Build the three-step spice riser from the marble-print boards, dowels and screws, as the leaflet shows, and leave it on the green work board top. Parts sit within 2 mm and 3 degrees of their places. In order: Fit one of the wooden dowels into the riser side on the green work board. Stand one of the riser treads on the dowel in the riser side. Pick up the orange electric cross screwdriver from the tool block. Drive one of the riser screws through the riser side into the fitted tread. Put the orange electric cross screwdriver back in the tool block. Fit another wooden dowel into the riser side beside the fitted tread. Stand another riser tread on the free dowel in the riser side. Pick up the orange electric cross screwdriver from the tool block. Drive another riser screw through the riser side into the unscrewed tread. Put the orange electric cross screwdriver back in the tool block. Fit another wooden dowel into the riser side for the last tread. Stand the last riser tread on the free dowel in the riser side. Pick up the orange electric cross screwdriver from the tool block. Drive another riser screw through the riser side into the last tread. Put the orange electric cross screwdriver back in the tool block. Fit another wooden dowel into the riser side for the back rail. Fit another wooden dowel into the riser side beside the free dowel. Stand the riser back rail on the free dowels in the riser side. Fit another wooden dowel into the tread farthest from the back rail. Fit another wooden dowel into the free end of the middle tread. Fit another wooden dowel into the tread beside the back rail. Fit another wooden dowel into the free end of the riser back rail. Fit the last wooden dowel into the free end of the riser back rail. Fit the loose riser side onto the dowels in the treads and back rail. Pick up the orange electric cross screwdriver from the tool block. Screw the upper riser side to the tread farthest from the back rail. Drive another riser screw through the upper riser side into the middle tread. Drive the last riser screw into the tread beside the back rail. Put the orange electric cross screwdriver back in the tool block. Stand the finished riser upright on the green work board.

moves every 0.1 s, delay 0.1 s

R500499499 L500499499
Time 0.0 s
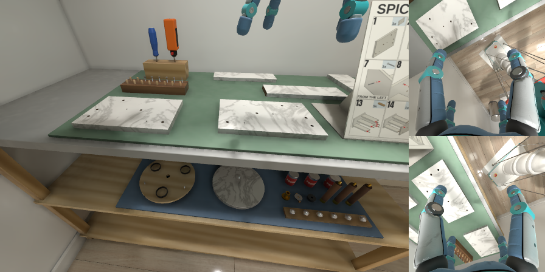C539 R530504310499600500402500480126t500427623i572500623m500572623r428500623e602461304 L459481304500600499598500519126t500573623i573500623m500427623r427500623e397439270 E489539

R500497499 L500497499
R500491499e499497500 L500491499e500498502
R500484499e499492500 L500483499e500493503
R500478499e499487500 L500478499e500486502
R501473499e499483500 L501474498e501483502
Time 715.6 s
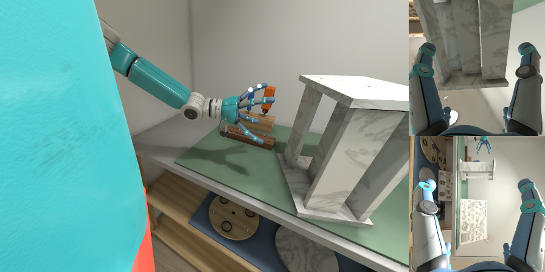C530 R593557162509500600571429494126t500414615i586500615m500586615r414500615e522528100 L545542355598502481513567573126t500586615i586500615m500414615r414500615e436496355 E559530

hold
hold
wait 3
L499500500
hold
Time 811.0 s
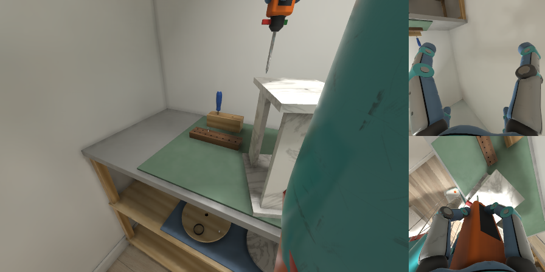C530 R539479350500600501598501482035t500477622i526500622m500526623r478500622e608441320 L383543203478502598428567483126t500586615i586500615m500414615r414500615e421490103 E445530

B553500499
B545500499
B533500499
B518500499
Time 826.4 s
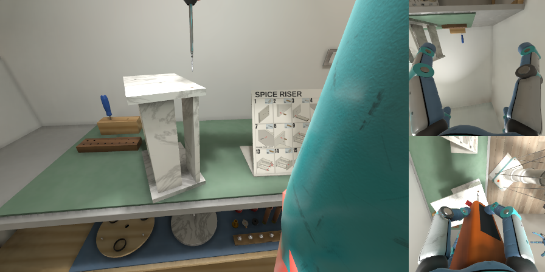C530 R494469345500600500436500423035t500477622i526500622m500526623r478500622e561444351 L383543203478502598428567483126t500586615i586500615m500414615r414500615e418491105 E445530

hold
hold
R501501499
R501505499
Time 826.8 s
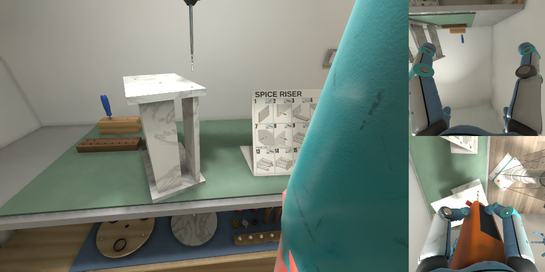C530 R494469345500600501436501423035t500477622i526500622m500526623r478500622e561444351 L383543203478502598428567483126t500586615i586500615m500414615r414500615e418491105 E445530

R501510498
R501514498
R501512499500500501500
R501507499
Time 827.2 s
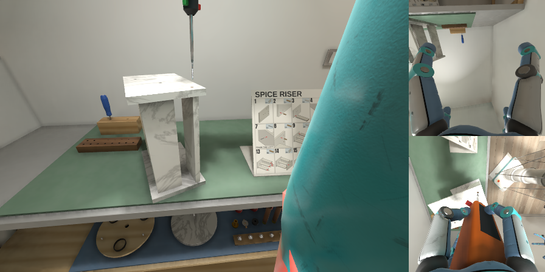C530 R494474344500600500436500423035t500477622i526500622m500526623r478500622e563445351 L383543203478502598428567483126t500586615i586500615m500414615r414500615e418491105 E445530

hold
R500499499
hold
hold
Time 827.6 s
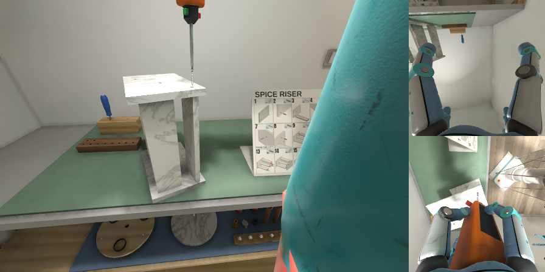C530 R494476344499600500436500423035t500477622i526500622m500526623r478500622e564446351 L383543203478502598428567483126t500586615i586500615m500414615r414500615e418491105 E445530

R502498499
R502499499
R502501499
R501502500
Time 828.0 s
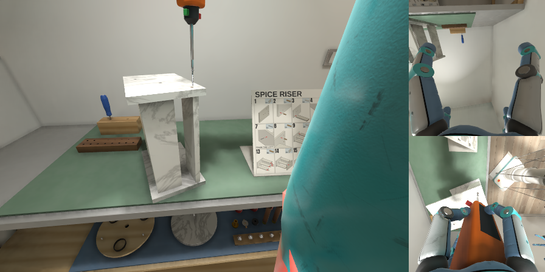C530 R495477344499600500436500423035t500477622i526500622m500526623r478500622e564446351 L383543203478502598428567483126t500586615i586500615m500414615r414500615e418491105 E445530

R501503500
R501503499
R501502499
hold
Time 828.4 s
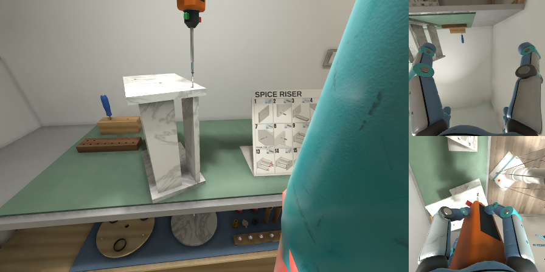C530 R495478344499600500436500423035t500477622i526500622m500526622r478500622e565446351 L383543203478502598428567483126t500586615i586500615m500414615r414500615e418491105 E445530

hold
hold
R501499500
R501496500
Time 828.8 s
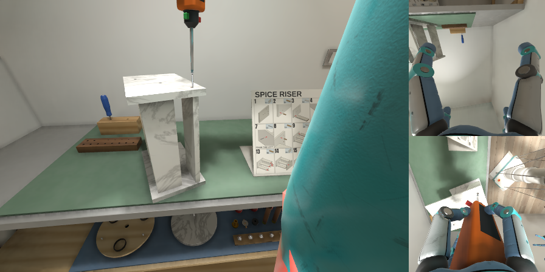C530 R495478344499600500436499423035t500477622i526500622m500526622r478500622e565446351 L383543203478502598428567483126t500586615i586500615m500414615r414500615e418491105 E445530

R501492500
R500488499
R500487498
R501488499
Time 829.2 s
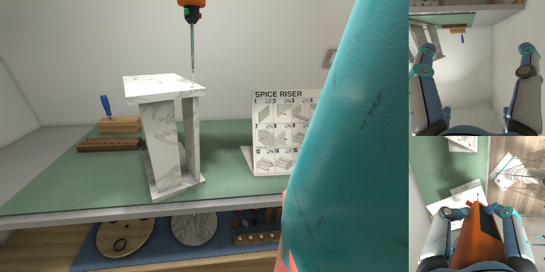C530 R495476344499600500436500423035t500477622i526500622m500526623r478500622e564445351 L383543203478502598428567483126t500586615i586500615m500414615r414500615e418491105 E445530

R501488500
R501488500
R501488499
R500489499
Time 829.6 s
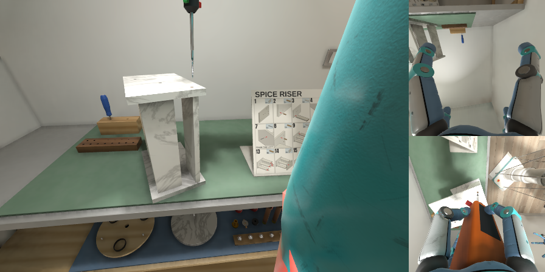C530 R495472344499600500436500423035t500477622i526500622m500526623r478500622e563444350 L383543203478502598428567483126t500586615i586500615m500414615r414500615e418491105 E445530

R500492499
hold
hold
hold
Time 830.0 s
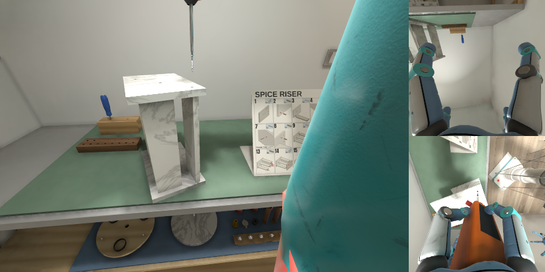C530 R495469344499600500436500423035t500477622i526500622m500526623r478500622e562444350 L383543203478502598428567483126t500586615i586500615m500414615r414500615e418491105 E445530

hold
R501501499
R501505499
R500510499
R500513499500501500500
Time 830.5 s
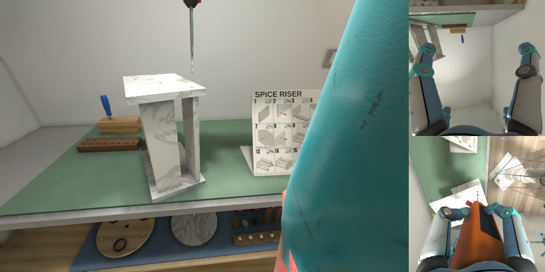C530 R495471344499600500436500423035t500477622i526500622m500526623r478500622e562444351 L383543203478502598428567483126t500586615i586500615m500414615r414500615e418491105 E445530

R500511499
R501506499
R501502499
hold
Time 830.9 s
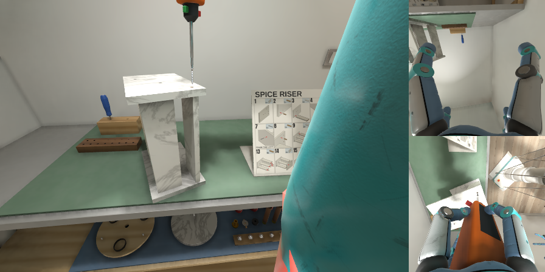C530 R494476344499600500435500424035t500477622i526500622m500526623r478500622e564446351 L383543203478502598428567483126t500586615i586500615m500414615r414500615e418491105 E445530

hold
hold
R500498500
R500499500
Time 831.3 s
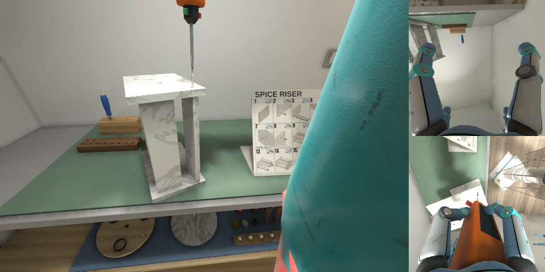C530 R495476344499600500435500424035t500477622i526500622m500526623r478500622e564446351 L383543203478502598428567483126t500586615i586500615m500414615r414500615e418491105 E445530

R500501500
R501502499
R501503499
R501503499
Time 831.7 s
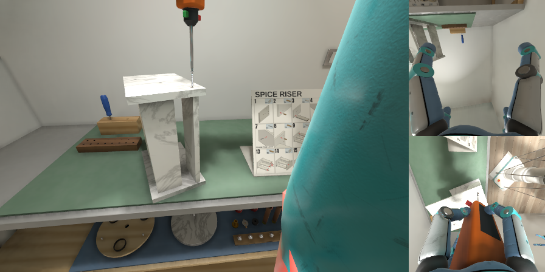C530 R494477344499600500435500424035t500477622i526500622m500526623r478500622e564446351 L383543203478502598428567483126t500586615i586500615m500414615r414500615e418491105 E445530

hold
hold
hold
R500501499
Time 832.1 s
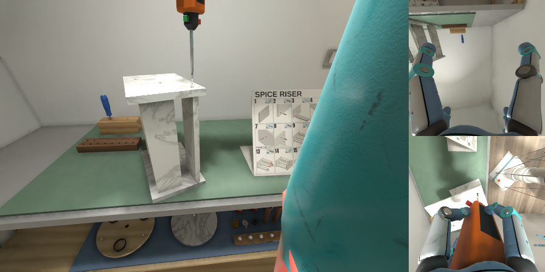C530 R494479344499600500435500424035t500477622i526500622m500526623r478500622e564446351 L383543203478502598428567483126t500586615i586500615m500414615r414500615e418491105 E445530

R500507499
R501512500
R501513500
R501514500
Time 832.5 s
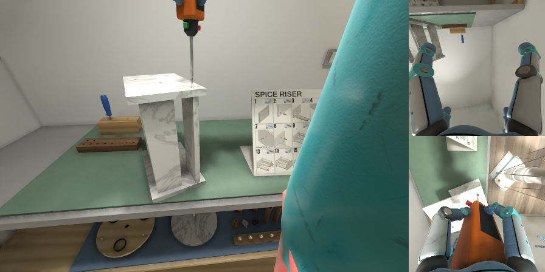C530 R494482344499600500435500424035t500477622i526500622m500526622r478500622e565447351 L383543203478502598428567483126t500586615i586500615m500414615r414500615e418491105 E445530

R501518500
R501519502
R500517503
hold
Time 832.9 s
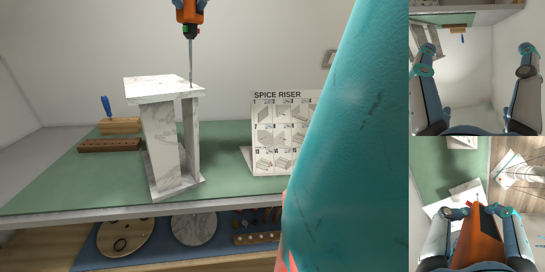C530 R494483344497600501435499424035t500477622i526500622m500526622r478500622e565448352 L383543203478502598428567483126t500586615i586500615m500414615r414500615e418491106 E445530

R500516502
hold
hold
hold
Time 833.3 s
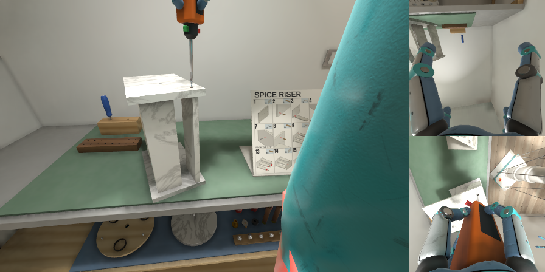C530 R494483344498600501436500424035t500477622i526500622m500526622r478500622e565448352 L383543203478502598428567483126t500586615i586500615m500414615r414500615e418491106 E445530

hold
hold
hold
hold
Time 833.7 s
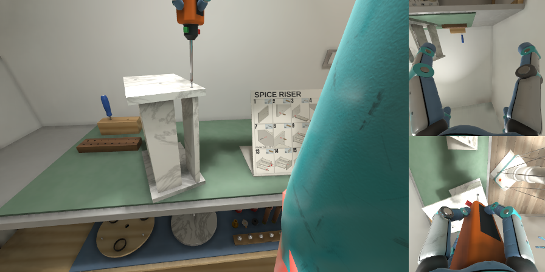C530 R494483344498600501436500423035t500477622i526500622m500526622r478500622e565448352 L383543203478502598428567483126t500586615i586500615m500414615r414500615e418491106 E445530

hold
hold
R500513501
R500514501
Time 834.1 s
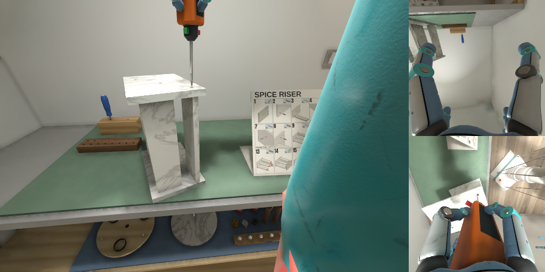C530 R494484344498600501436500423035t500477622i526500622m500526622r478500622e565448352 L383543203478502598428567483126t500586615i586500615m500414615r414500615e418491106 E445530

R500514501
R500515501
hold
R500515502
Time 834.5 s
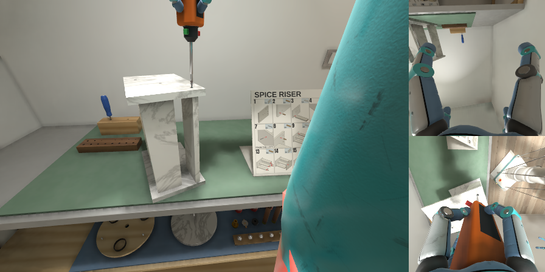C530 R494484344498600501436500423035t500477622i526500622m500526622r478500622e565448352 L383543203478502598428567483126t500586615i586500615m500414615r414500615e418491106 E445530

hold
R500515502
hold
R500515501
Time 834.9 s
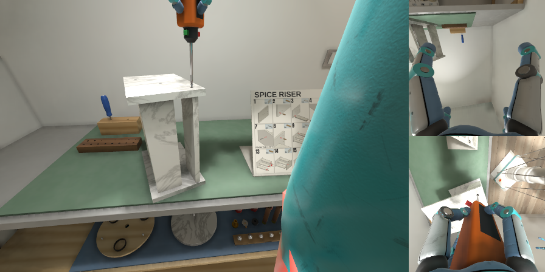C530 R494484344498600501436500423035t500477622i527500622m500526622r478500622e565448352 L383543203478502598428567483126t500586615i586500615m500414615r414500615e418491106 E445530

R500515501
R500515502
R500515502
hold
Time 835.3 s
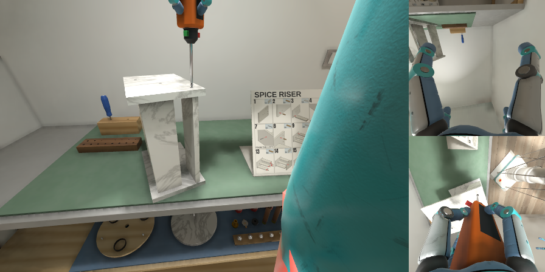C530 R494485344498600501436500423035t500477622i527500622m500526622r478500622e565448352 L383543203478502598428567483126t500586615i586500615m500414615r414500615e418491106 E445530

R501515502
R501515501
R500515501
R500515502
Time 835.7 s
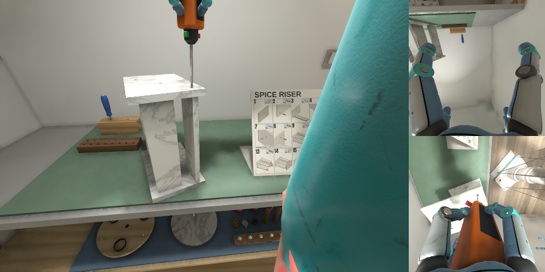C530 R494485344498600501436500423035t500477622i526500622m500526622r478500622e566448352 L383543203478502598428567483126t500586615i586500615m500414615r414500615e418491106 E445530

R500515502
hold
hold
hold
